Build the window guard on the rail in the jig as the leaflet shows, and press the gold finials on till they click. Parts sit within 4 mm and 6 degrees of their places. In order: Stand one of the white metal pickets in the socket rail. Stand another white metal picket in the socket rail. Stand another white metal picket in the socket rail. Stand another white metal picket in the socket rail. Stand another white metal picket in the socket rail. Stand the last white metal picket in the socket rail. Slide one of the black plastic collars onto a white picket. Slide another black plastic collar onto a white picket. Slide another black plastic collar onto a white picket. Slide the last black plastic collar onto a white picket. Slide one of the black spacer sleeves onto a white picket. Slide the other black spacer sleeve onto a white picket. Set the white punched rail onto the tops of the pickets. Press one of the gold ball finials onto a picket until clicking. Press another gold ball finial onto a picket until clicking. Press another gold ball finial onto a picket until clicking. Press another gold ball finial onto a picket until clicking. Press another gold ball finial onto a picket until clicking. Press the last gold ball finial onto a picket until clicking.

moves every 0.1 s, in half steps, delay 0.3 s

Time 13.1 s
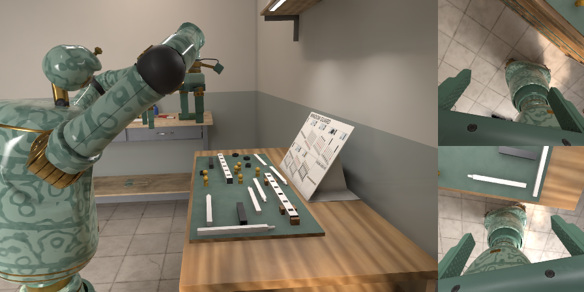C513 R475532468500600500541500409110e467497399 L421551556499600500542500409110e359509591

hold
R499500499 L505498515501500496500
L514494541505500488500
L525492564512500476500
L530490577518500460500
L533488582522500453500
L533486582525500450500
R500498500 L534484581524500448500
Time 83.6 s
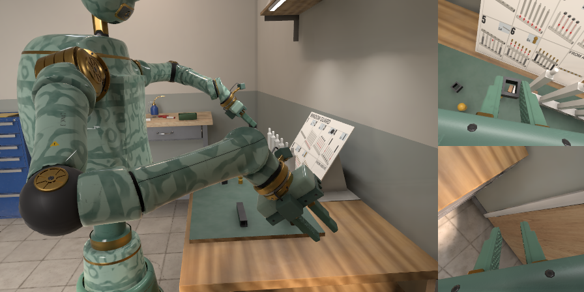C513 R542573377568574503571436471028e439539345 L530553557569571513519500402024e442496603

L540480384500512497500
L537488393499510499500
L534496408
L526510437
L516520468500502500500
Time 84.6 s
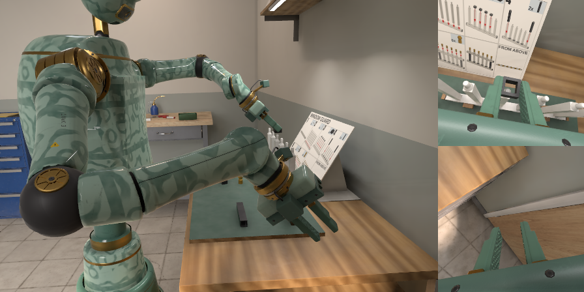C513 R542573377568574503571436471028e440539345 L546550513571570502503500400024e476492576

L497508503500498497500e500500500
L497516503
L497520500500500500500
L500524500
L500524500
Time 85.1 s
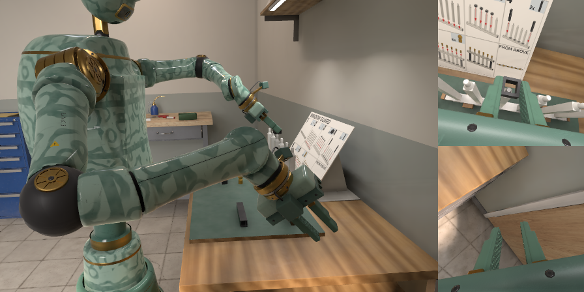C513 R542573377568574503571436471028e439539345 L545552514572569503504500400024e476492576

L500520500
L499514499
L497512500
L499516501
L500534500
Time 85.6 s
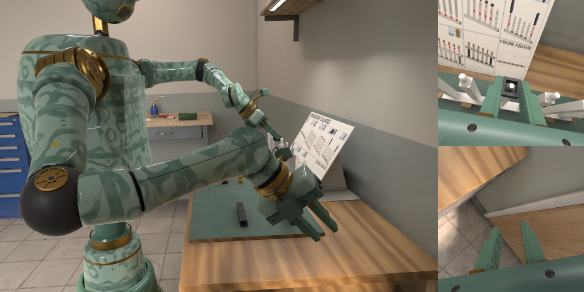C513 R542573377568574503571436471028e439539345 L545558514572570503504500400024e477496575

L500554500
L500568500e505534491
L497574500e507538487
L499574499e505544486
L500574500e502546486
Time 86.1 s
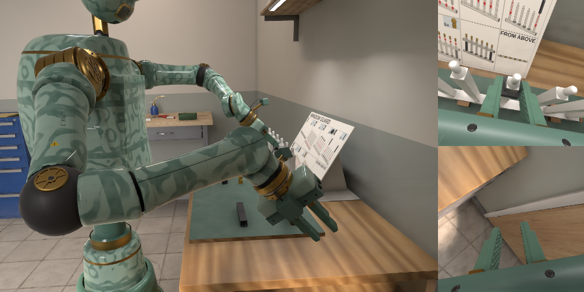C513 R542573377568574503571436471028e439539345 L545570514572570503504500400024e478503573

L499574501e501546484
L497574500e501548482
L497570500e499542483
L499562499e499538483
L499544499e498528487
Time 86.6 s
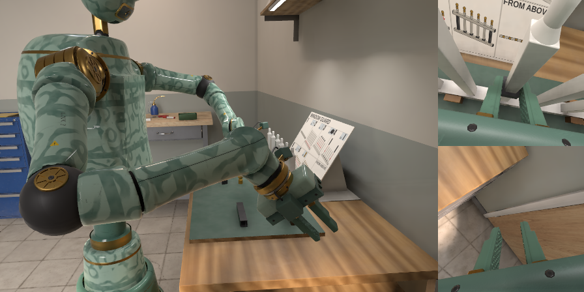C513 R542573377568574503571436471028e439539345 L545589514572570503504500400024e479513570

L497528500e500518492
L497514500
hold
hold
hold
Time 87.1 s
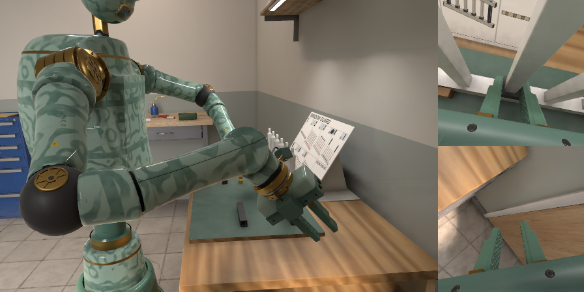C513 R542573377568574503571436471028e439539345 L545602513572570502503500400024e479522566

L500498500500500500513
hold
hold
hold
L487488502
L465466500
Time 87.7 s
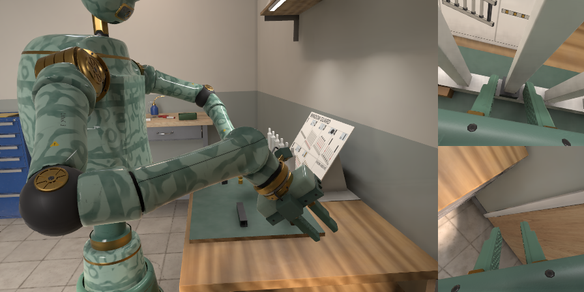C513 R542573377568574503571436471028e439539345 L545602513572570502503500400037e479522566

L447450513
L439442539500498500500e468466561
L443452573497484506500e460464566
L463476605492464512500e457470561
L479494625492448514512e459480550
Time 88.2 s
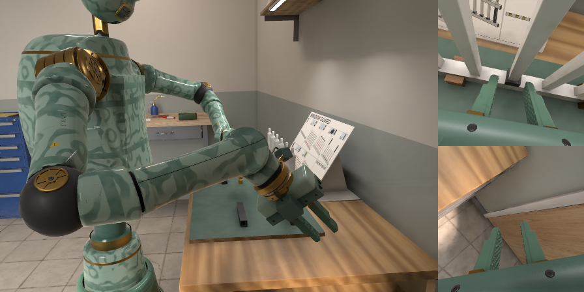C513 R542573377568574503571436471028e439539345 L536594516572570502504500400037e477519571

L489504632493436516500e470484535
L490510633493428516500e478490523
L490508633496426510500e485492516
L491508636500424506500
L489508632504424504500
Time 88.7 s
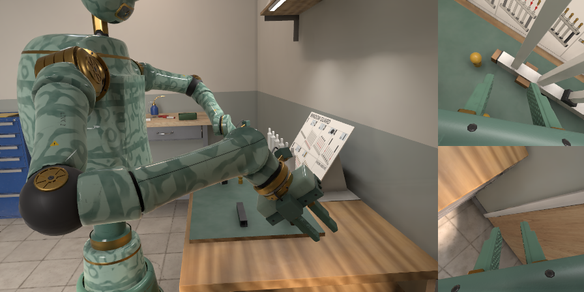C513 R542573377568574503571436471028e439539345 L529590546557578526545497411049e466512586

L489508632507428501500
L492510626508440497500e497506500
L493518611507458498500e497506500
L497526577504480498500e499510499
L500524544503492500500
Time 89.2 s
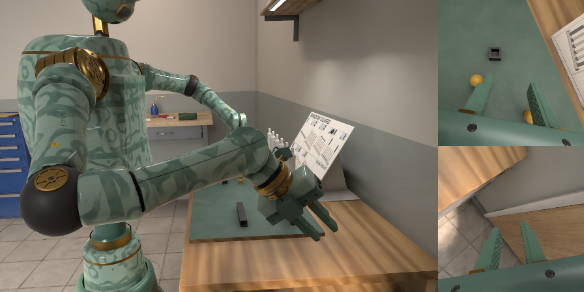C513 R542573377568574503571436471028e439539345 L526593585523578558593500463049e463512589

L501510517
hold
hold
hold
L500526508
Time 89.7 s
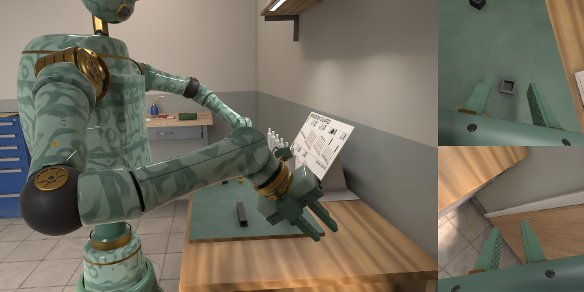C513 R542573377568574503571436471028e439539345 L526598596517577562596501473049e463514589

L503550514501502499500
L503552511
L500540503
L499522499
L500508500499500499460
L500500500499500499460
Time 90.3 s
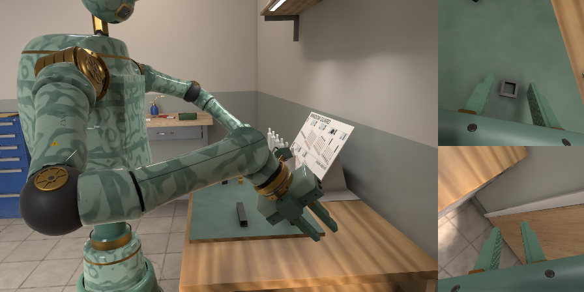C513 R542573377568574503571436471028e439539345 L527606598518576562596500472049e464519586

L499500501500500500460
L499500501500500500490
L499494499500500500490
L499468499500500500490
L498438496
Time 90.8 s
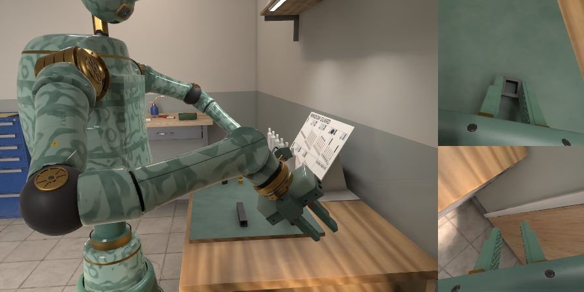C513 R542573377568574503571436471028e439539345 L527609598518577562596500472024e464520585

L498414479499502501500e488452524
L497400459499504501500e492444520
L496400436497512503500
L493412420495524506500
L494420407493536507500
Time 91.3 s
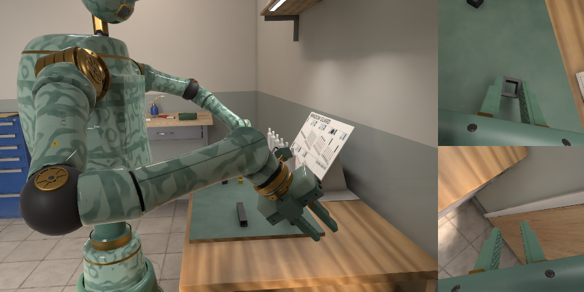C513 R542573377568574503571436471028e439539345 L526597596519577561596499471024e462514589

L495426400493544507500
L498430394495548506500
L499434392494548503500
L503438391496548502500e515472490
L509440388497550500500e526472478
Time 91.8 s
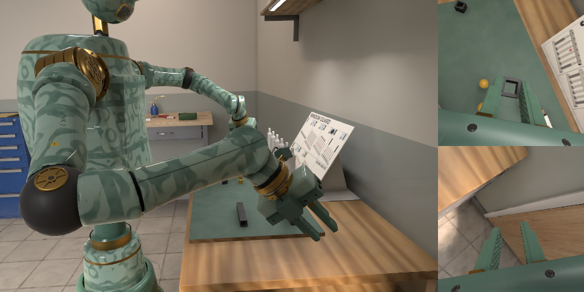C513 R542573377568574503571436471028e439539345 L525573574531581550585501447024e459503593

L520446382499550499500e536478470
L527456383499550499500e540486466
L534464381500550494500e542492460
L541468380501550493500
R499498501499500499500 L545472381503546491500
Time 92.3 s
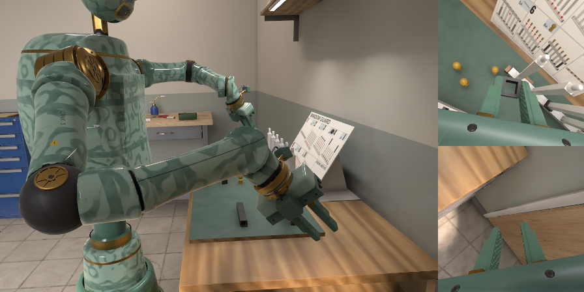C513 R542573377568574503571436471028e439539345 L527556544549582530552500415024e464496589

L547476382501540490500
L546486392500528492500
L542494408500518494500
L530508435
R499498499 L520520467500502497500
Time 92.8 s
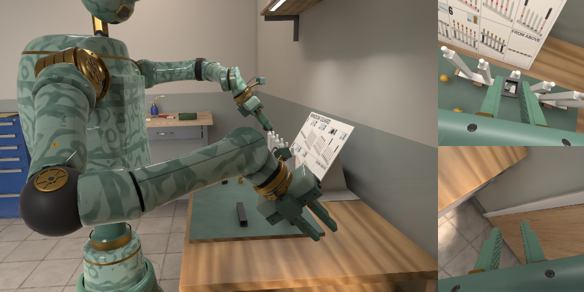C513 R542573377568573503571435471028e439539345 L540548509562578505509500400024e480495571

L510516490
hold
hold
hold
L499504501
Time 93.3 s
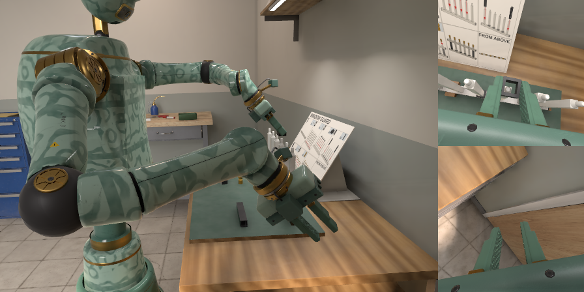C513 R542573377568573503571435471028e439539345 L546550497564577502503500400024e484498563

L497510503
L499518501
L500522500500498497500
L500524500
L499524501500500500500
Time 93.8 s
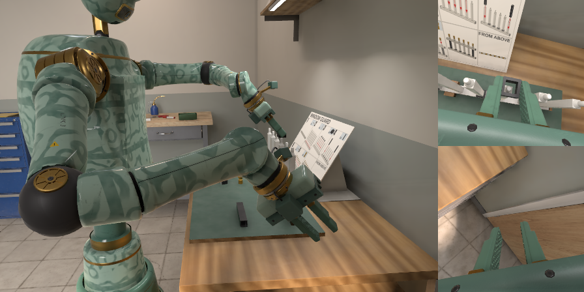C513 R542573377568573503571435471028e439539345 L546552498564577502503500400024e484499563

L499520501e501504496
L499514501
L499512499
L499516499
L500534500
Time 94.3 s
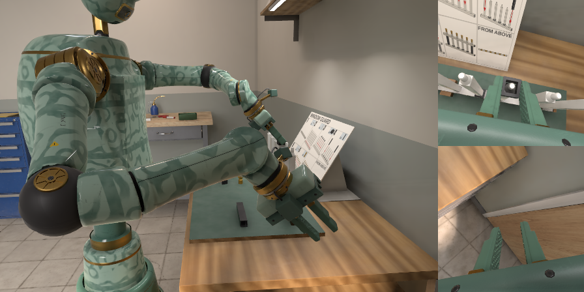C513 R542573377568573503571435471028e439539345 L546558498565576503504500400024e484502563

L499554501
L497568500
L499574499
L500574500
L499576501e498540485
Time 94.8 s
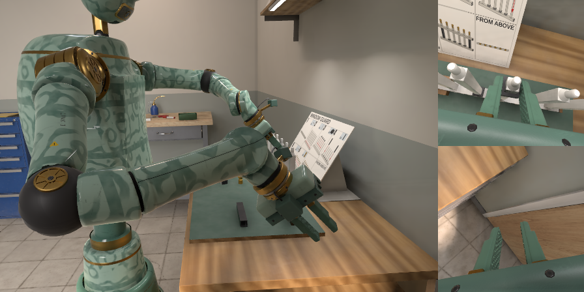C513 R542573377568573503571435471028e439539345 L546570498564577503504500400024e484509561

L497574500e498536485
L499572499
L500568500
L499562501
L499546501
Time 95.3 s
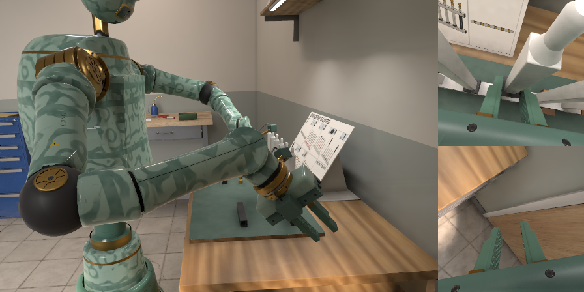C513 R542573377568573503571435471028e439539345 L546589497564576503504500400024e484518558

L497530500
L497514500
hold
hold
hold
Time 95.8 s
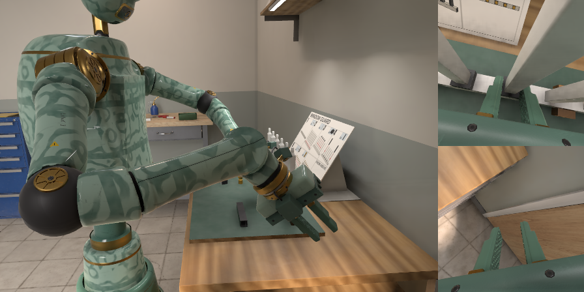C513 R542573377568573503571435471028e439539345 L546602497564576502504499400024e482527555

L500500500500500500513
hold
L499498499
hold
L497494500
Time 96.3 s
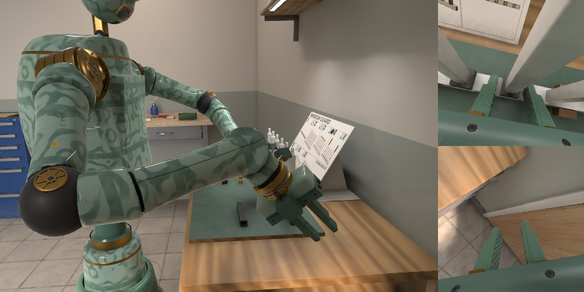C513 R542573377568573503571435471028e439539345 L546603497565576502504499400037e482528555

L480476501e502482513
L461454504
L444440525
L437436550
L446454584501494501500e462466588
L464478609501488501512e453472585
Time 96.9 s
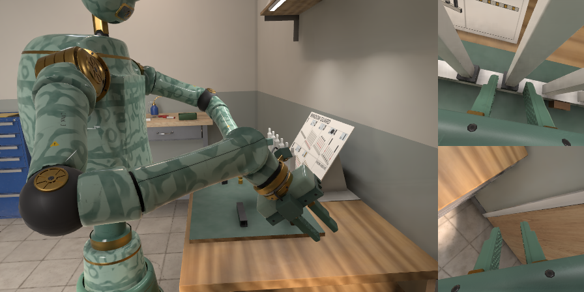C513 R542573377568573503571435471028e439539345 L541597498565576502504499400037e482525558

L473494623500482503500e445480580
L479502625500478503500e442482571
L480506629501474501500e440484564
L483506629501472501500e440488556
L483506627501472501500e441488549
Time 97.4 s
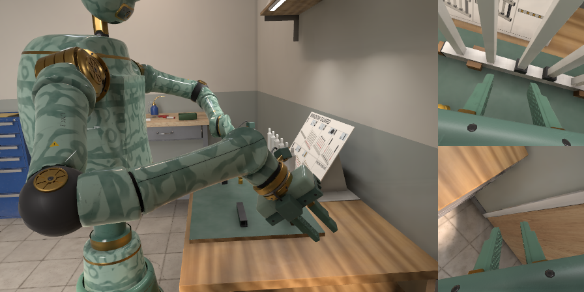C513 R542573377568573503571435471028e439539345 L529587521564577507511500401049e471517580

L482504628503472500500e443484543
L482504625503472497500
L482504625503472497500
L482506628503472500500
L482504628503472497500
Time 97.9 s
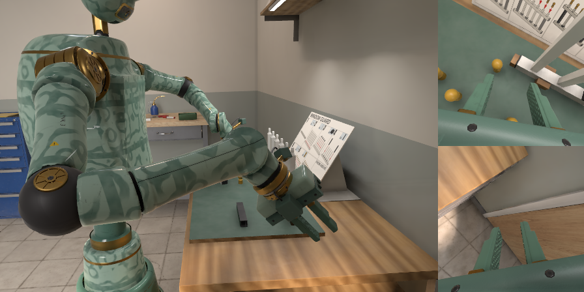C513 R542573377568573503571435471028e439539345 L524589556559577523536501407049e454513595

L482504625504472496500e461486518
L480504624504472496500
L483504624503474494500
L482504625503474494500
L480504624504474496500
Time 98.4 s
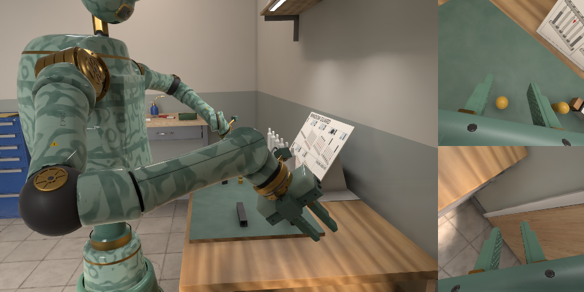C513 R542573377568573503571435471028e439539345 L520591590553575540559502419049e440510602

L480504624504478496500
R500500500 L483508621504484496500
L484512614503488497500e501498499
L490520584
L498524552
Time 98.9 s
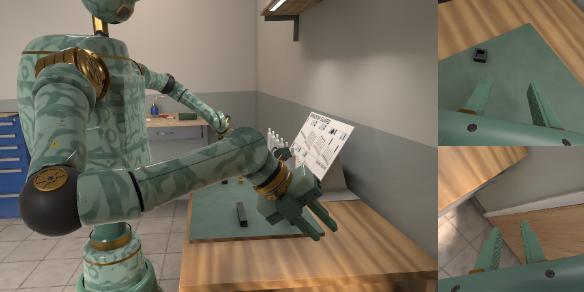C513 R542573377568573503571435471028e439539345 L515592625545571554577501436049e433509605

L501516523501500499500
L500504506
hold
L500500497
hold
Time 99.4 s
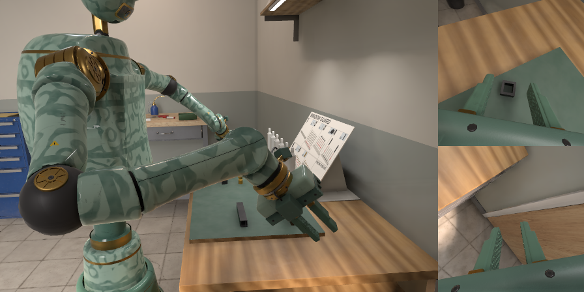C513 R542573377568573503571435471028e439539345 L513597645543570557580500440049e435511604

hold
hold
L501500499
hold
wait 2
L504524507
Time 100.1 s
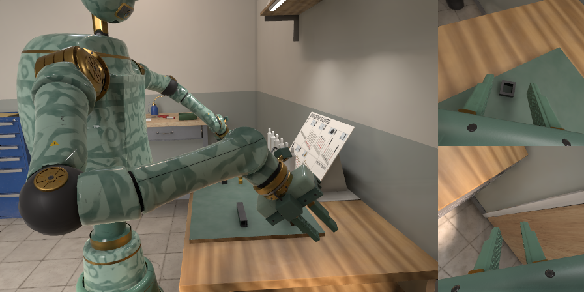C513 R542573377568573503571435471028e439539345 L513597645543570558580500440049e436511604

L509550514499500501500
L507552510
L502540504
L499522501
L497508500500500500460
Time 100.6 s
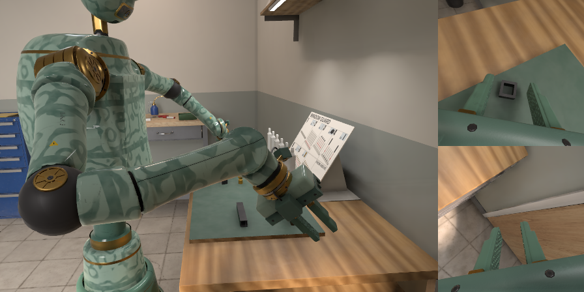C513 R542573377568573503571435471028e439539345 L515604646542570557580500440049e439515602

L500500500500500500460
L500500500500500500465
hold
L500494500
L499468499
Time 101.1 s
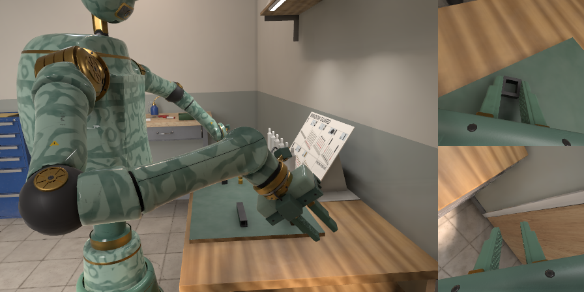C513 R542573377568573503571435471028e439539345 L515609647542570557580500440024e442519600

L500436494
L505412477
L510402457500502500500
L516404433499508501500
L520416414497516503500
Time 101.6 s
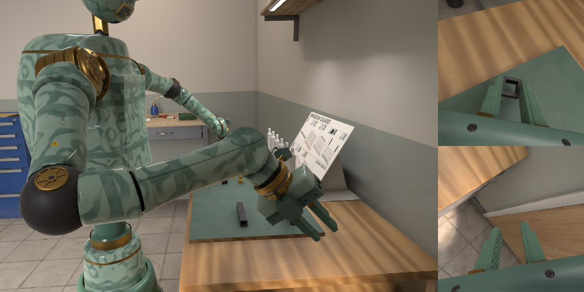C513 R542573377568573503571435471028e439539345 L515599645542570557580500440024e439514602

L525428403497522503500
L527434394497528503500
L527438394497530503500e497482503
L527438392497532503500e501480501
L529440387497532503500
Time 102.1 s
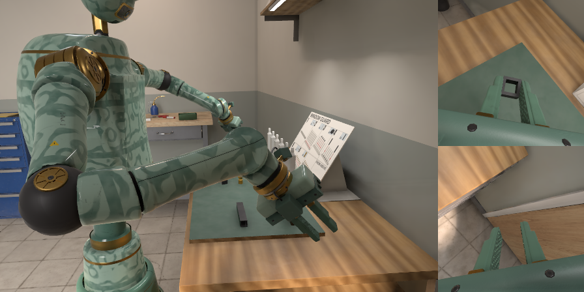C513 R542573377568573503571435471028e439539345 L521574621550572548569501428024e429504606

L529444387499532501500
L530448386497532500500
L528454382499532499500
L530460380499532499500
L530466377500532497500
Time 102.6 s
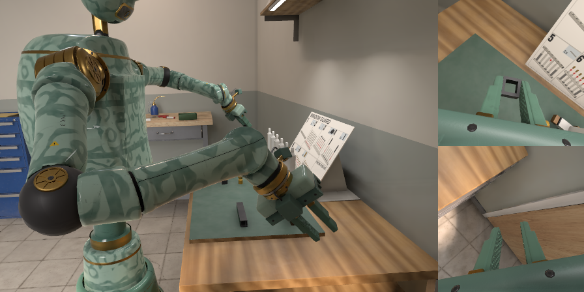C513 R542573377568573503571435471028e439539345 L528560594560573533548500412024e430501606

L530472377500532497500e559490478
L531476376501532496500e561488475
L530478380501528496500e564492469
L527482380501524496500e571492462
L526488387500516497500
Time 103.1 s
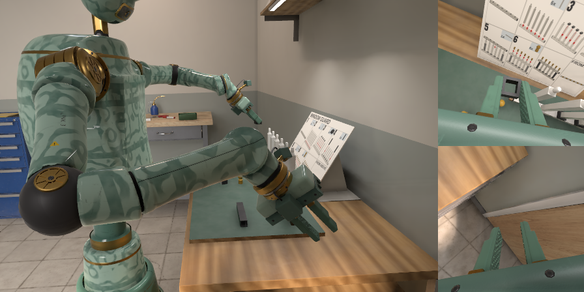C513 R542573377568573503571435471028e439539345 L536550561568572513519500402024e443499602

L526496401500510497500
L522506433
L512520467
L505516488
hold
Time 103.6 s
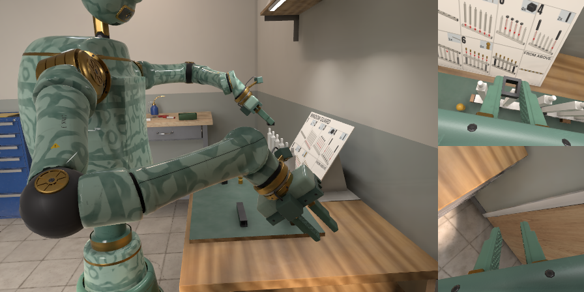C513 R542573377568573503571435471028e440540345 L543548532571570503503500400024e462498591

L500500500
hold
hold
hold
L499498501
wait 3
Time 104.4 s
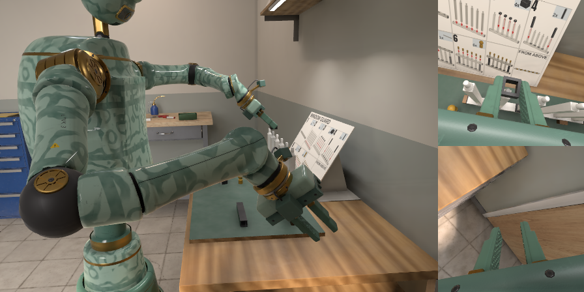C513 R542573377568573503571435471028e439540345 L545550529572570502503500400024e466499588

L496504502
L496510502499502499500
L497518500
L499522501
L500524500
L500524500
L500518500
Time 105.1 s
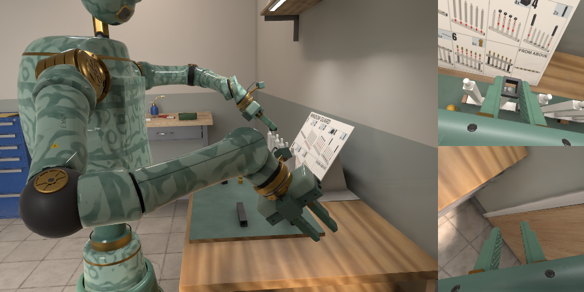C513 R542573377568573503571435471028e439540345 L544553530572569501502499400024e465501588

L499514501
L499514501
L500516500
L499534499
L499554499
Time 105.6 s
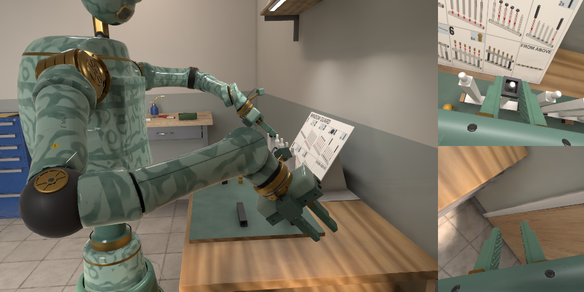C513 R542573377568573503571435471028e439540345 L544558530572569501502499400024e466504588

L500566500e507530490
L500572500e507532487
L497574500e504538487
L497576500e505540486
L497576500e504540484
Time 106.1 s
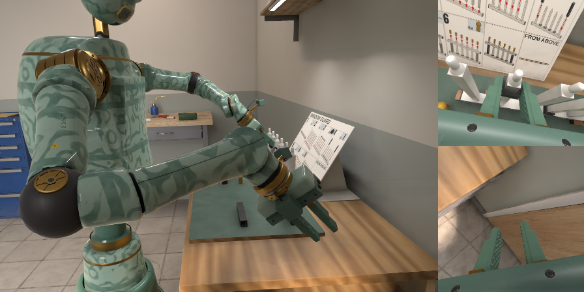C513 R542573377568573503571435471028e439540345 L544570529572570501502499400024e467510586

L499574499e504540481
L500568500e504536481
L497560500
L497544500
L497532500
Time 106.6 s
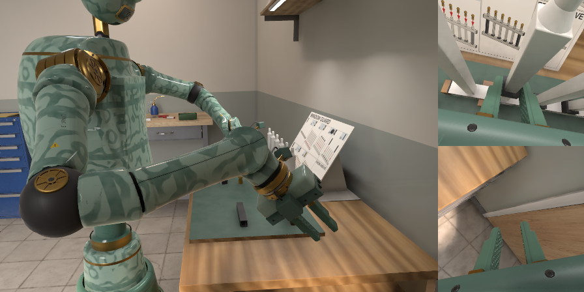C513 R542573377568573503571435471028e439539345 L544591529572569501503499400024e468520582

L499516501
hold
hold
hold
L499498499500500500513
